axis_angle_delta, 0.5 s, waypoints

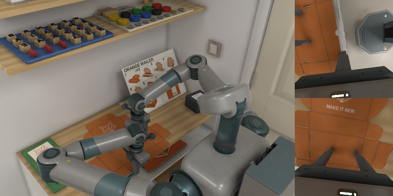R 560 -87 15, 0 0 -100, -1 -100 0, 89. L 429 38 4, 7 -7 -100, -100 2 -7, 0. Base. Camera -249 641 1055, 59 -57 -57, -69 -72 2

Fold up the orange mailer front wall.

right position: -0.1 -0.1 -1.4; rotation: -0.14 0.98 0.12 0.1; gripper: 9.0
left position: 1.3 0.0 2.3; rotation: -0.07 -0.98 -0.21 0.8; gripper: 0.0
base: 0.0 0.0 0.0
